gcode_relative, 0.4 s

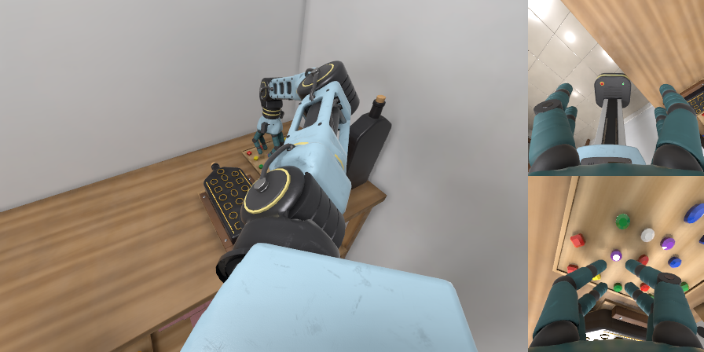R 199 -727 50, 4 13 -99, -96 29 0, 24, tips 19 -20 131, 19 20 131, -19 20 131, -19 -20 131. L 445 -37 347, 0 0 -100, 0 -100 0, 112, tips 19 66 131, 19 -66 131, -19 -66 131, -19 66 131. Base. Head -77 44. Camera 70 -83 564, 15 -70 -70, -98 -22 0

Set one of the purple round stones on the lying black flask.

T1 G91 G1 X-0.7 Y0.6 Z-15.0 A0.0 B0.1 C0.5 S23.6
